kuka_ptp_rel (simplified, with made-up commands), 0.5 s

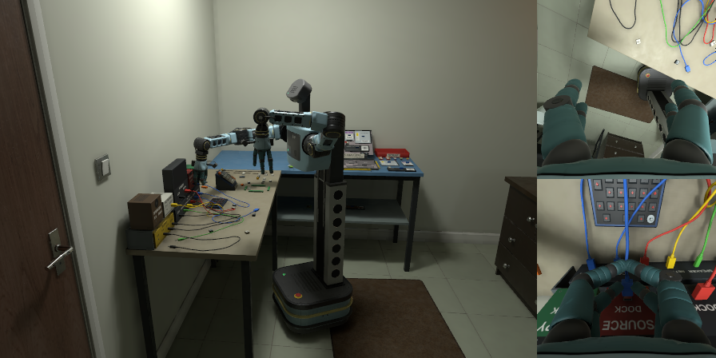R joints 84 15 -80 55 74 -91 -25, 628 -131 924, 10 -5 -99, 44 90 0, 0, tips 18 -5 128, 19 4 128, -19 14 130, -19 -12 131. L joints -6 122 22 103 124 -95 112, 412 361 1131, 0 0 -100, -1 -100 0, 112, tips 19 66 131, 19 -66 131, -19 -66 131, -19 66 131. Torso joints 669. Base. Camera 866 1882 1600, -29 -91 -31, -95 30 -1

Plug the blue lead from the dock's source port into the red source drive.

R: PTP_REL {A1 -0.02, A2 -0.41, A3 -0.75, A4 -1.22, A5 -1.86, A6 1.93, A7 -0.63}
L: PTP_REL {A1 -0.63, A2 0.43, A3 0.25, A4 -0.36, A5 0.19, A6 0.24, A7 -0.09}
SET_base({forward -0.3, left 0.1, turn_left 0.01})
